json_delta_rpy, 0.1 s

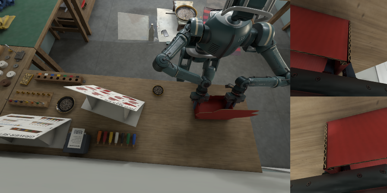R 470 -123 24, 52 2 -85, -5 100 -1, 9. L 461 110 34, 55 3 -84, -6 100 -1, 18. Base. Camera 773 -484 906, -38 -1 -93, -7 100 2

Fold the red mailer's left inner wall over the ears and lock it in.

{"right": {"grip": 0.06}, "left": {"position": {"x": -0.1, "y": -0.1, "z": -4.4}, "grip": 0.22}}
